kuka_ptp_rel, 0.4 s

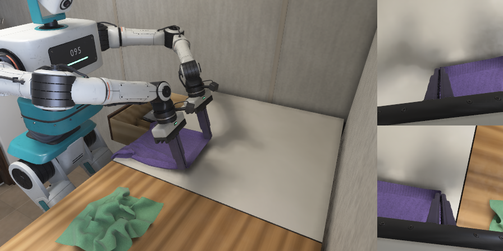R joints 97 13 -111 87 -99 67 80, 537 -32 832, 29 -2 -96, -4 -100 1, 4. L joints 87 38 -96 95 -107 71 54, 557 167 835, 29 -3 -96, -12 -99 0, 4. Torso joints 320. Base. Camera 841 -700 1417, -33 79 -51, 92 38 -1

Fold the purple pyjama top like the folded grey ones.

R: PTP_REL {A1 -1.41, A2 -1.08, A3 -1.57, A4 -5.77, A5 -6.28, A6 -3.87, A7 -0.89}
R: GRIP(0.0)
L: PTP_REL {A1 -1.63, A2 -2.58, A3 0.08, A4 -5.03, A5 -6.36, A6 -5.45, A7 0.15}
L: GRIP(2.4)
